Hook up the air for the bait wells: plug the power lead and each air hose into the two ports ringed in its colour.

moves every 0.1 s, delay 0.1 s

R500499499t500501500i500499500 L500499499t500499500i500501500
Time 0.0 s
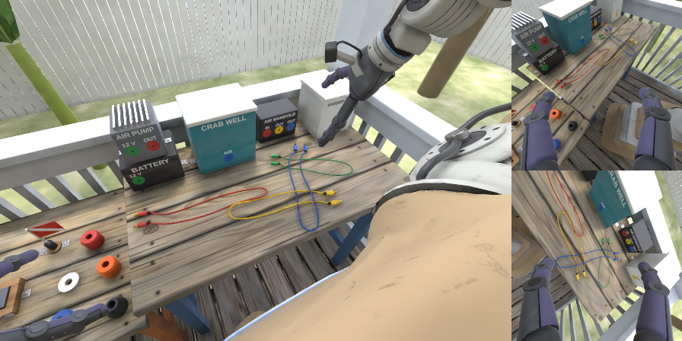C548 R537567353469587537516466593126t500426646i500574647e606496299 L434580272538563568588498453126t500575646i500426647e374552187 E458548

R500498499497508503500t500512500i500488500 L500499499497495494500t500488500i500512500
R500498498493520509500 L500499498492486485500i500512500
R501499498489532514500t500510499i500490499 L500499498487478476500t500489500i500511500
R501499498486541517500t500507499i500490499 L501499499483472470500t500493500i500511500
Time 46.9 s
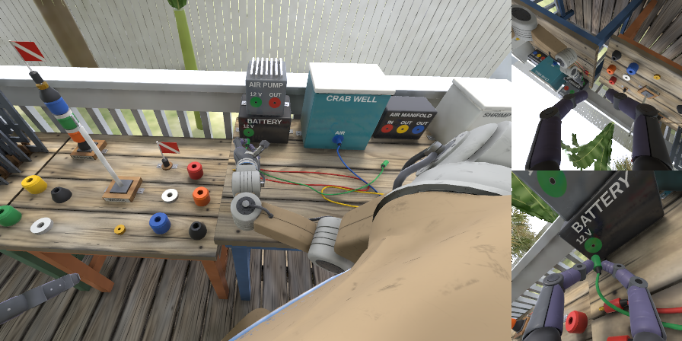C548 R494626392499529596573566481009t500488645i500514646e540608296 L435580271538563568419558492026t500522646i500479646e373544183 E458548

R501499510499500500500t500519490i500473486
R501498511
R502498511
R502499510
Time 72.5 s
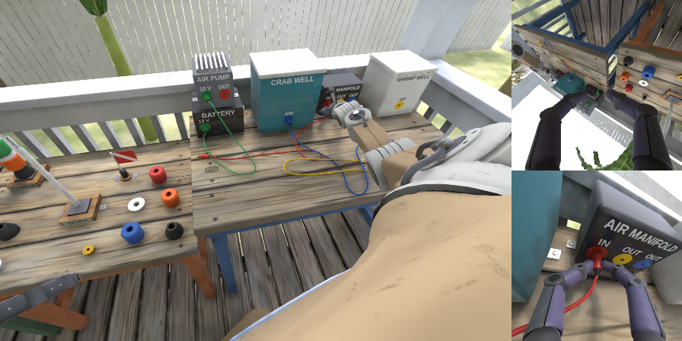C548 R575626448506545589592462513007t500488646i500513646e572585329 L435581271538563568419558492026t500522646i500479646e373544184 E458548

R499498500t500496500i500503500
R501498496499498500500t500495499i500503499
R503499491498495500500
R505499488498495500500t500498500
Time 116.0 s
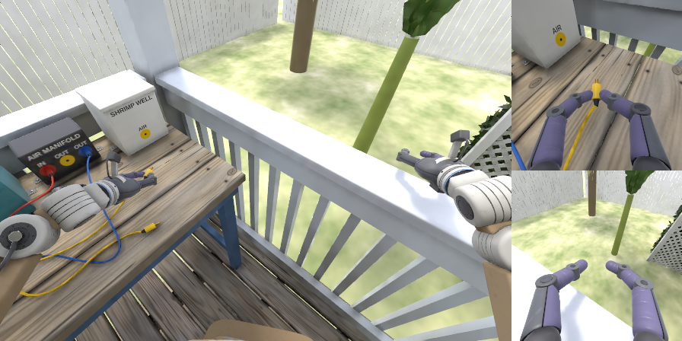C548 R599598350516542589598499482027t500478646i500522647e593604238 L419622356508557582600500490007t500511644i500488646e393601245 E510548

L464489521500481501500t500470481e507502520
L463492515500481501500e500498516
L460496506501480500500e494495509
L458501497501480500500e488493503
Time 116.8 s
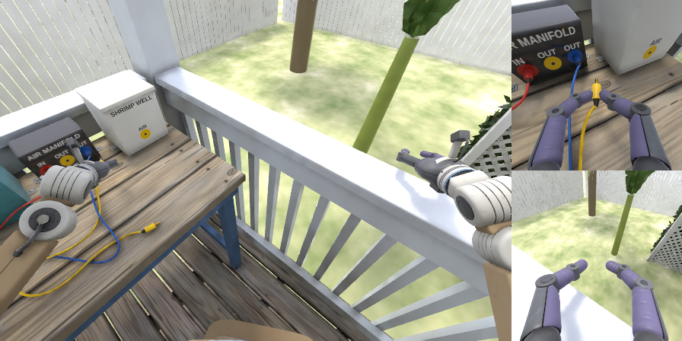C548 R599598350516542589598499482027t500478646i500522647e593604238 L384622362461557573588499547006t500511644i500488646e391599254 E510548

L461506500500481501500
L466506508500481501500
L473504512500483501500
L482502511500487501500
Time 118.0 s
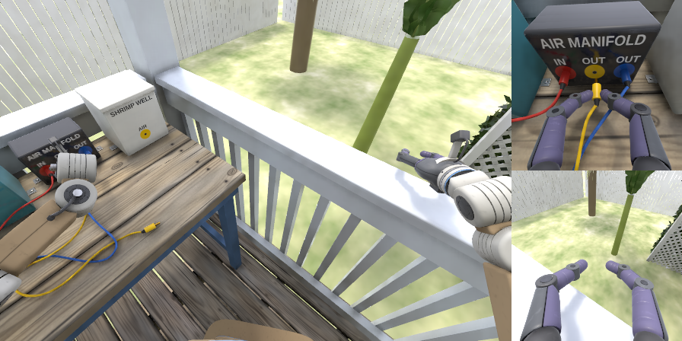C548 R599598350516542589598499482027t500478646i500522647e593604238 L363626366436556553564501576008t500513645i500488646e391594270 E510548

L495499502
L493499503501500499500t500480489i500531482e501500502
L493498504
L493498504
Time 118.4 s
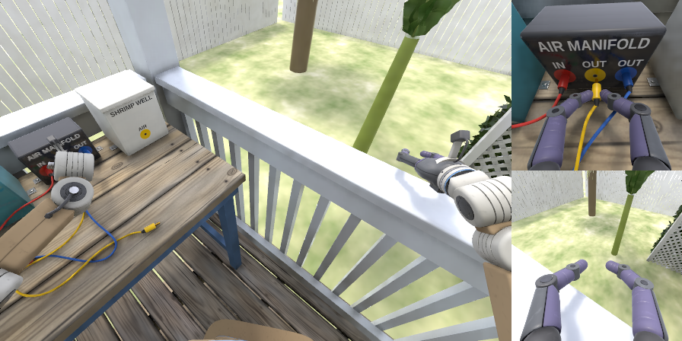C548 R599598350516542589598499482027t500478646i500522647e593604238 L361626367437556553564500577007t500512645i500488646e392594271 E510548

L494498505
L495497505
L495497505t500483492i500527486
Lt500494498i500510497
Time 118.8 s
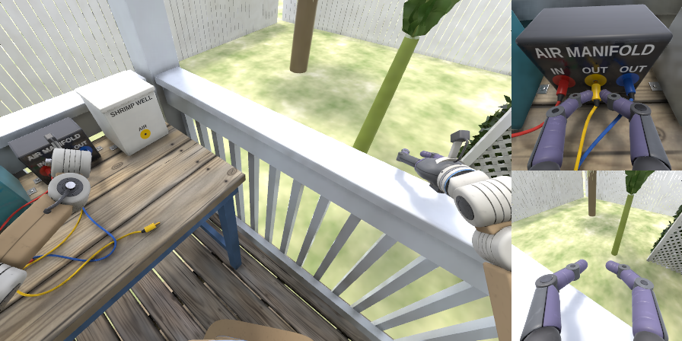C548 R599598350516542589598499482027t500478646i500522647e593604238 L358626370437556553564500577007t500512645i500488646e392594272 E510548

L499499501t500501500i500499500
L499498500t500503500i500497500
L500498499t500503500
L504499496500501500500
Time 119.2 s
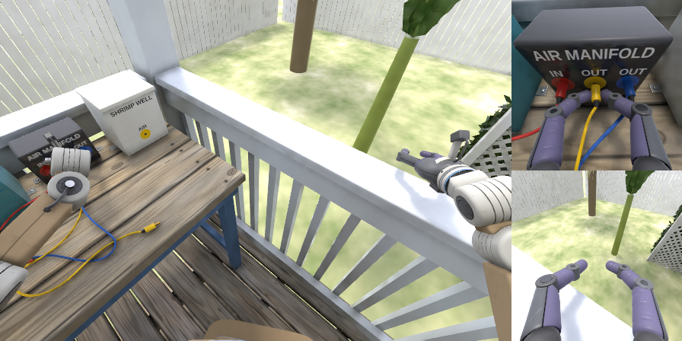C548 R599598350516542589598499482027t500478646i500522647e593604238 L358626370437556554564500577013t500514645i500485646e393594272 E510548

L508500492500502500500
L510500491
L509499492
L505499495t500501500i500499500
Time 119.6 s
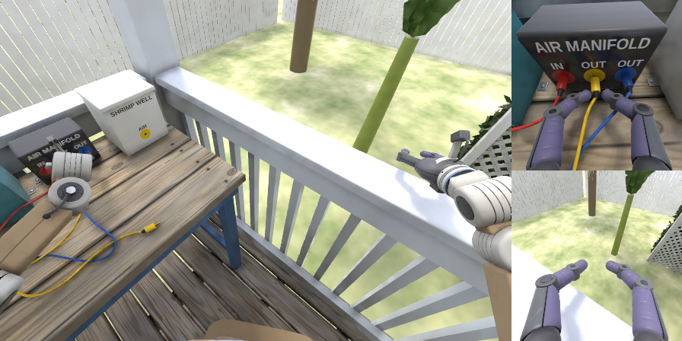C548 R599598350516542589598499482027t500478646i500522647e593604238 L361626367438556555566499575015t500516645i500484646e392594270 E510548

L502499497t500502500
Lt500502501
Lt500497501i500504501
hold
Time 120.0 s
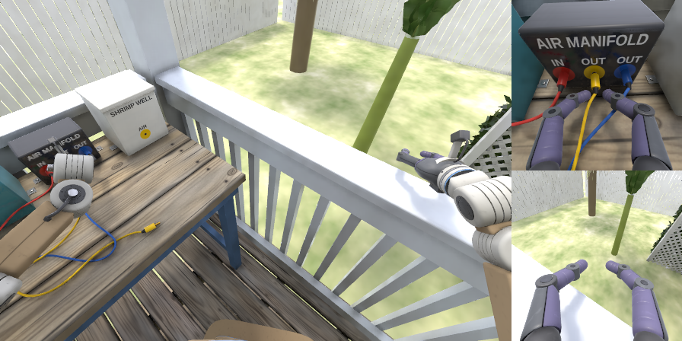C548 R599598350516542589598499482027t500478646i500522647e593604238 L362627367438556555566500575017t500517646i500483646e392594269 E510548

Lt500495500i500504500
Lt500499500i500502499
Lt500488495i500519492
Lt500497500i500505500
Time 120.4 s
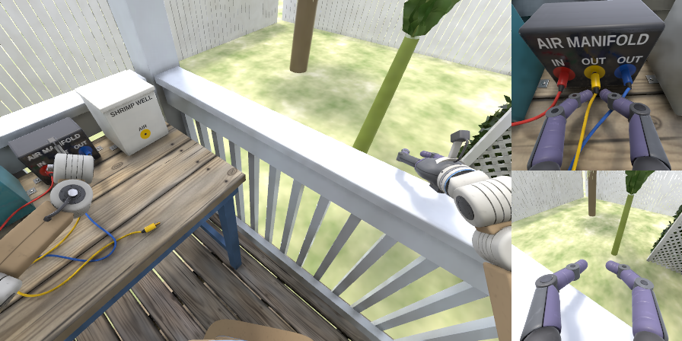C548 R599598350516542589598499482027t500478646i500522647e593604238 L362627367438556555566500575009t500513646i500486647e392594269 E510548

Lt500484492i500524487
Lt500470481i500541469
L500498499t500466476i500546462
L498498501t500471482i500540471
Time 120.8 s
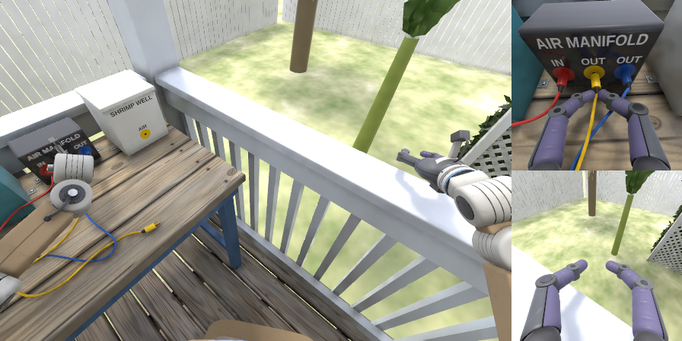C548 R599598350516542589598499482027t500478646i500522647e593604238 L362627367438556555566500575002t500509645i500491645e392594269 E510548

L494498504t500474484i500537475
L488497509t500473484i500538474
L482496513t500472483i500539473
L483496513t500471482i500542470
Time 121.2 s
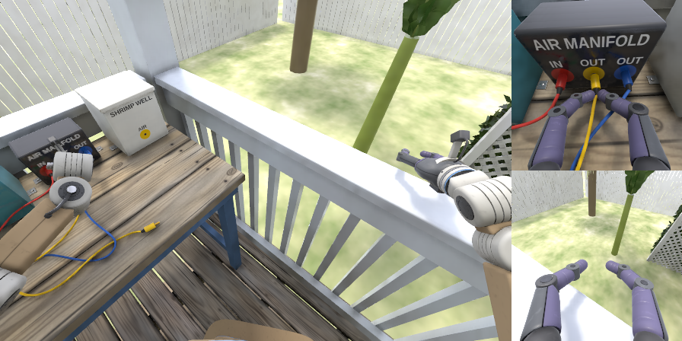C548 R599598351516542589598500482027t500478646i500522647e592604239 L360627369438557554566500575002t500509644i500490645e392595271 E510548

Lt500469479i500545465
Lt500467476i500549460
Lt500465474i500551456
L491496508t500465474i500551456
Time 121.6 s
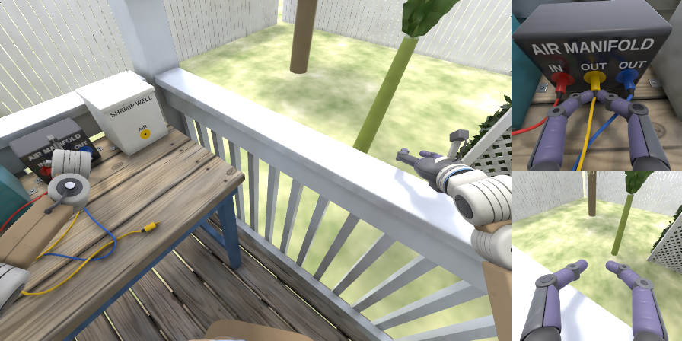C548 R599598351516542589598500482027t500478646i500522647e592604240 L358627370438557554566500575002t500507643i500489645e393595273 E510548

L496497504t500475484i500542471
L500498500501501500500t500496497i500515493
L501498499500501500500t500512502i500492501
L501496499t500515503i500488502
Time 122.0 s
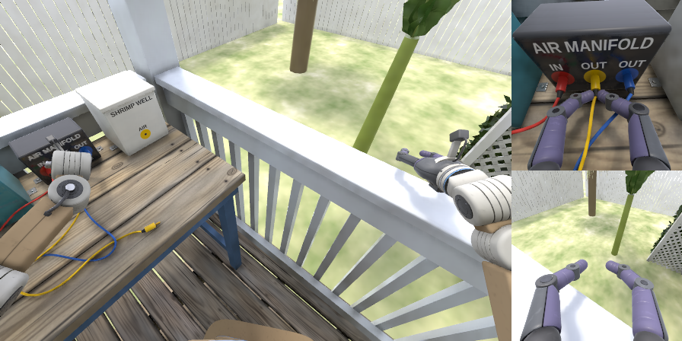C548 R599598351516542589598499482027t500478646i500522647e593604239 L360627369438557554566500575003t500509643i500489645e393595271 E510548

L504494497500503500500t500516503i500487503e495500493
L509491491500507500500t500507501i500492501e493502484
L515487484501512500500t500501500i500498500e494507472
L519484480501516500500t500498500i500501500e499511464
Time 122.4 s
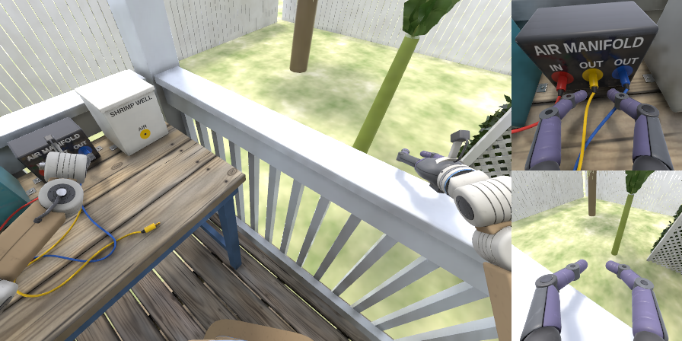C548 R599598350516543589598499482027t500478646i500522647e593604238 L363625366442557558571500570030t500524646i500477647e391595267 E510548

L522487478500518500500e507515461
L521491478500519500500e515516463
L521495478501519500500
L521497477501518500500
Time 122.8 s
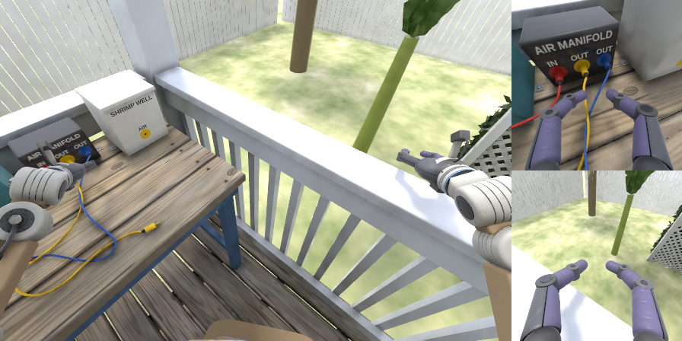C548 R599598350516542589598499482027t500478646i500522647e593604238 L372620357461557572588500548027t500522646i500478647e393601251 E510548

L520499477500518500500
L521500477500519500500e496497478
L522500477500520499500
L522500477500520499500
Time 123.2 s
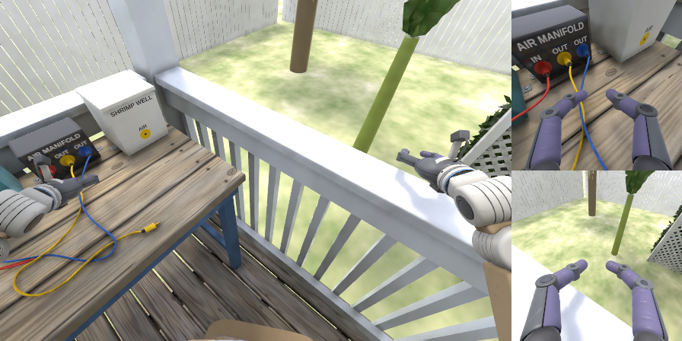C548 R599598350516542589598499482027t500478646i500522647e593604238 L382620348481556581598501522027t500522646i500478647e397603238 E510548

L522500478500519499500
L522499478500519499500
L522499479500519499500
L522499479500520499500
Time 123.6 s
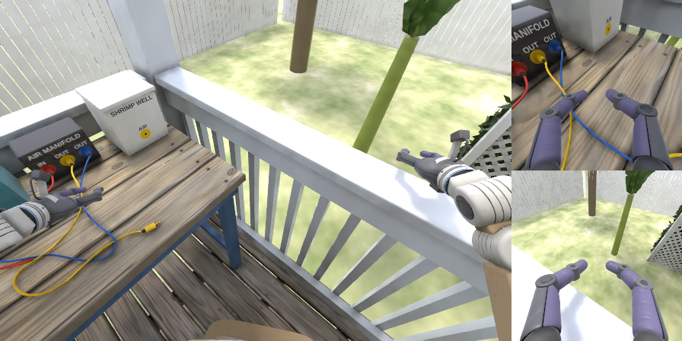C548 R599598351516542589598499482027t500478646i500522647e593604239 L392620338505556583600500494027t500522646i500478647e391598229 E510548

L521499479500519500500
L521499479500519500500
L521498479500519499500
L522498479500519499500
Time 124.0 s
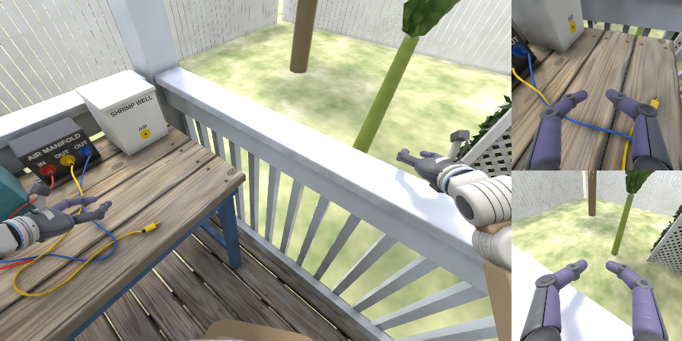C548 R599598351516542589598499482027t500478646i500522647e593604239 L402620328531556577593500463027t500522646i500478647e385591222 E510548

L522499478500520500500
L522499478500520500500
L521499480500519499500
L520501482500519499500
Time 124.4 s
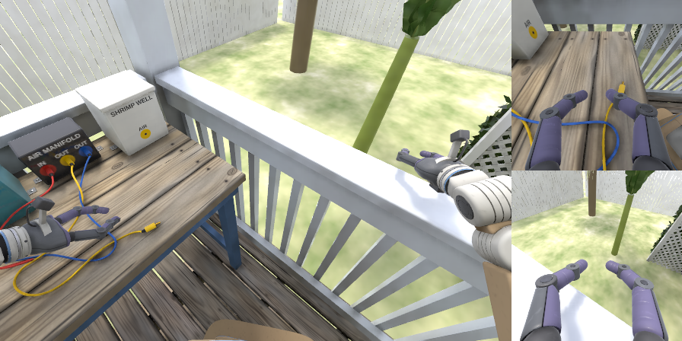C548 R599598351516542589598499482027t500478646i500522647e593604239 L411620320549556567581500441027t500522646i500478647e382588220 E510548

L519508487500519500500
L515515493500517500500
L509515499501513500500
L505512501501509500500
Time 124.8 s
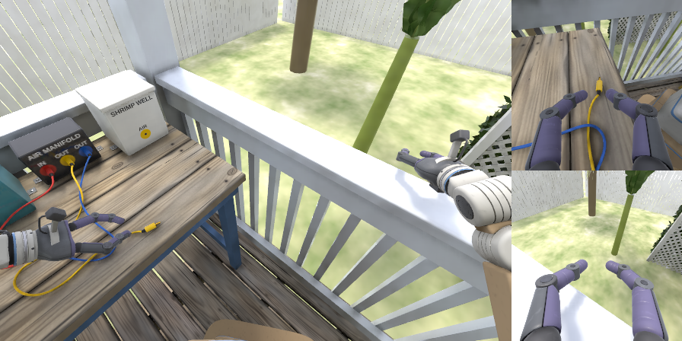C548 R600598351516542589598499482027t500478646i500522647e593604239 L419625315565556552562500422027t500522646i500478647e378585224 E510548

L503507501500505500500
hold
hold
hold
L508504503
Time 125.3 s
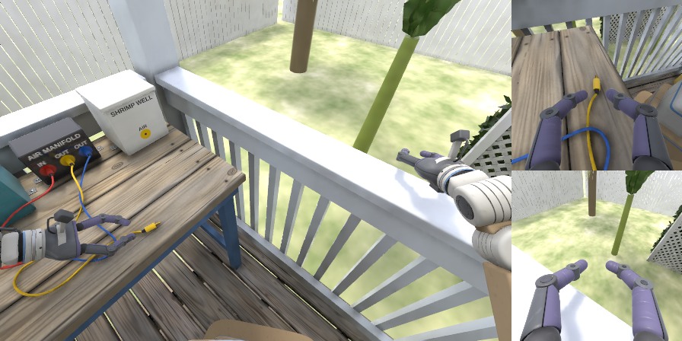C548 R599598351516542589598499482027t500478646i500522647e593604239 L420628315568556547557500418027t500522646i500478647e376585229 E510548

L514510507500498500500
L516513509
L515514508500498501500t500494500i500505500
L511512506
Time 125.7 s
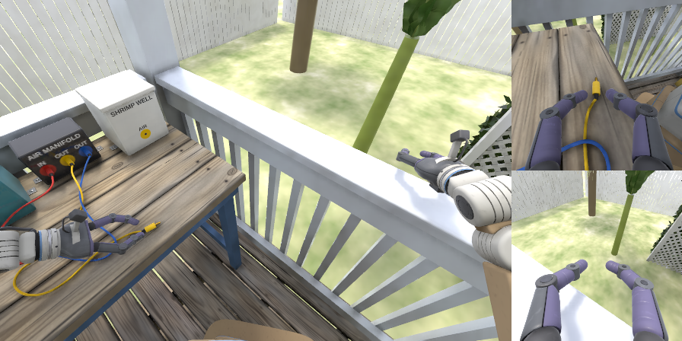C548 R599598351516543589598499482027t500478646i500522647e593604239 L424632318568556548558500419027t500522646i500478647e379588231 E510548

L505508502t500494500i500506500
L502504500t500494500i500506500
Lt500494500i500506500
Lt500494500i500506500
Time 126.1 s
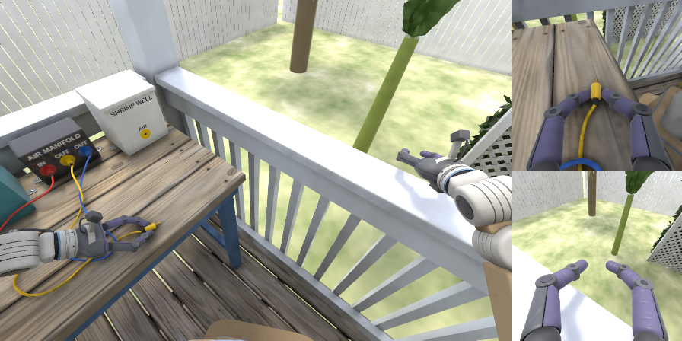C548 R599598351516542589598499482027t500478646i500522647e593604239 L427636320567556549559500419014t500515646i500484647e381591232 E510548

Lt500493497i500510496
Lt500480489i500529484
Lt500469480i500543469
Lt500466478i500545465
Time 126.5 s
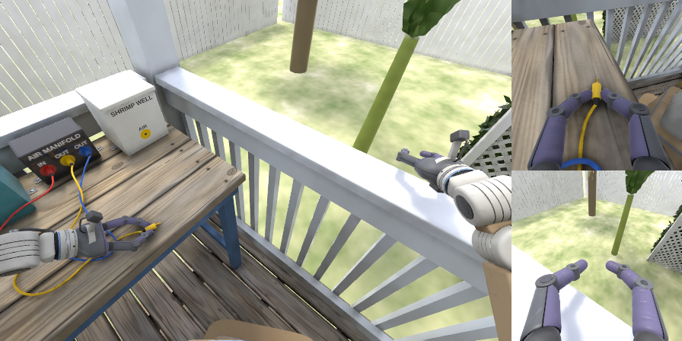C548 R599598351516542589598499482027t500478646i500522647e593604239 L427636320567556549559500419009t500513646i500487647e381591232 E510548

Li500546465
L499498498500499500500
L500493499500497499500
L502485500500494499500t500470481i500543469
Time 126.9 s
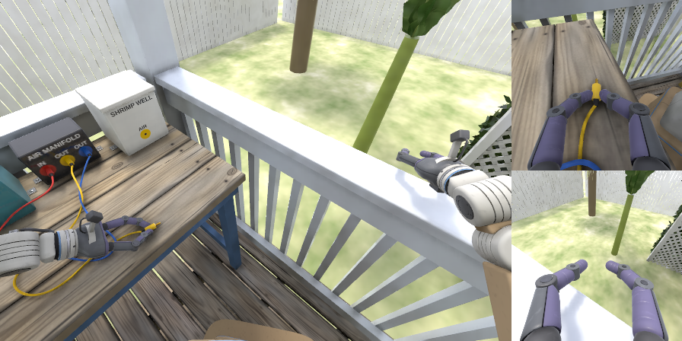C548 R599598351516542589598499482027t500478646i500522647e593604239 L427636320566556550560500420007t500511645i500488646e381591232 E510548

L502477502500489498500t500475486i500537477
L501472505500484496500t500481490i500530483
L500474514500482495500t500485493i500524488
L499479522500482495500
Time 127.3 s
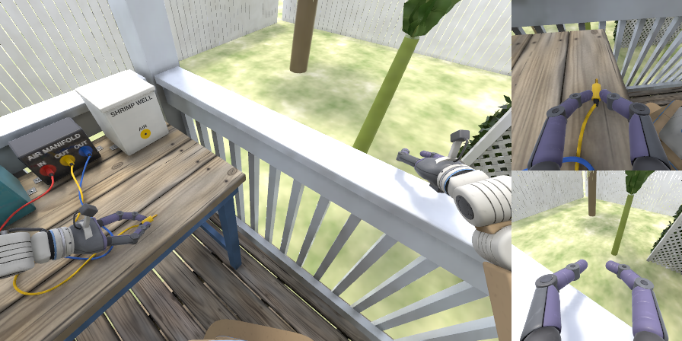C548 R599598351516542589598499482027t500478646i500522647e593604239 L428628322560554559572497430007t500512645i500487646e384592226 E510548

L499483527500481495500
L499485527500481495500
L498487528501482496500t500482491i500526486
L498490529501482496500t500483492i500525487
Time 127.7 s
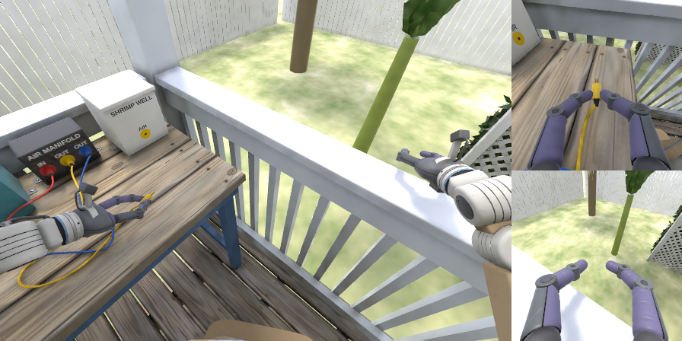C548 R599598351516543589598499482027t500478646i500522647e593604239 L427621333545550574588491453008t500512646i500488646e390598229 E510548

L498494530500481496500t500482491i500526486
L498497531500481496500t500479489i500531482
L498498531500481496500t500475487i500535479
L499498532501481496500t500472484i500539474
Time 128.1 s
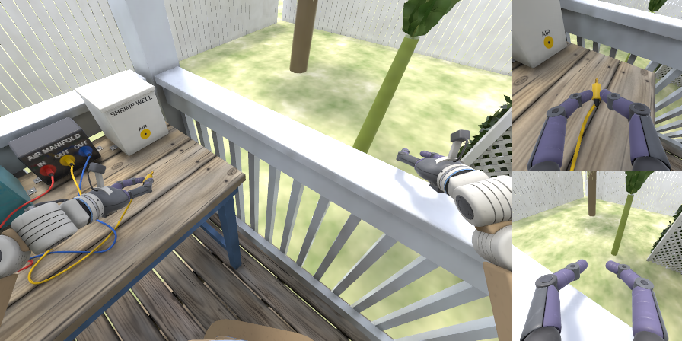C548 R599598350516543589598499482027t500478646i500522647e593604238 L425618347526548584597485479007t500512646i500488646e401605237 E510548

L499498532501481496500t500470482i500542470
L499498532500481495500t500467479i500546465
L498498532500482495500
L498499531500482496500t500468479
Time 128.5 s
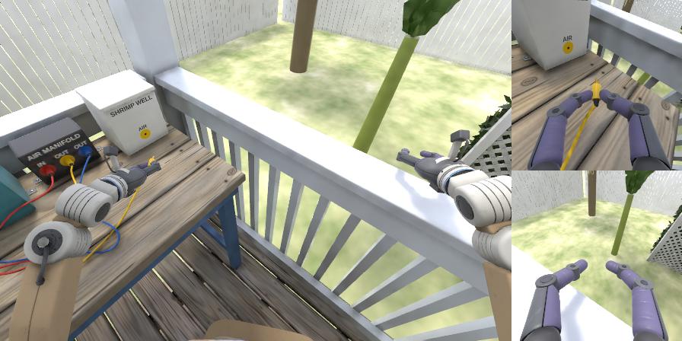C548 R599598350516542589598499482027t500478646i500522647e593604238 L424618362505547588597477507006t500511645i500488646e421611247 E510548

L498502531500480496500e527495535
L497505531500480497500
L496506531500481497500
L496507532499480496500
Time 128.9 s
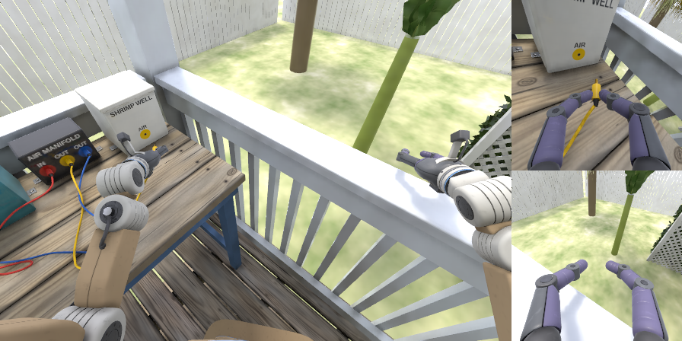C548 R599598350516543589598499482027t500478646i500522647e593604238 L423619376485548586590471532006t500511645i500488646e433609261 E510548

L495508530499480497500
L492508529500481497500
L487507526500481497500
L482505522500482497500
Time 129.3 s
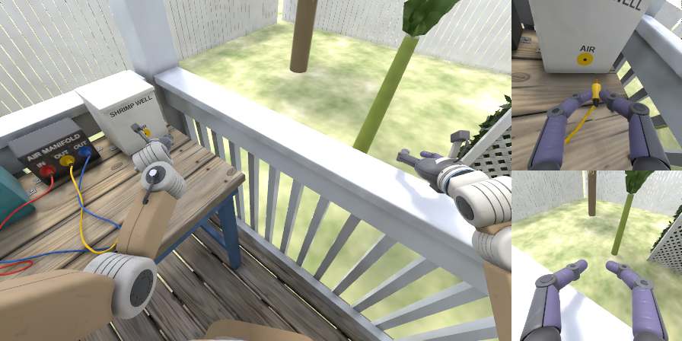C548 R599598350516543589598499482027t500478646i500522647e593604238 L420624390464550579575465556006t500511645i500488646e443601279 E510548

L484503515500486497500
L487502509500490498500
L493500503500495499500
Lt500473484i500541472
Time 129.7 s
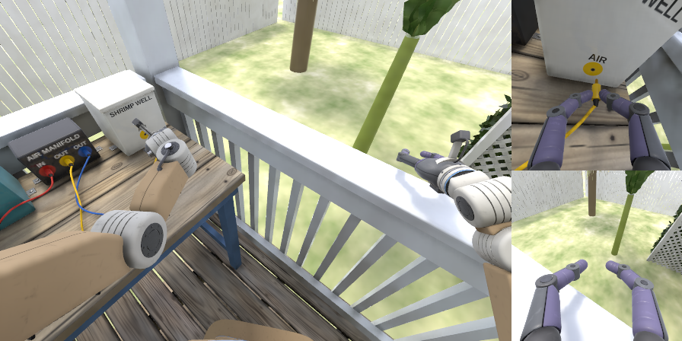C548 R599598350516542589598499482027t500478646i500522647e593604238 L414626397451552570560463571006t500511645i500488646e446590292 E510548

Lt500478489i500534480
L499498499t500484493i500526487
Lt500483492i500528485
L496498501499500500500t500479489i500531482
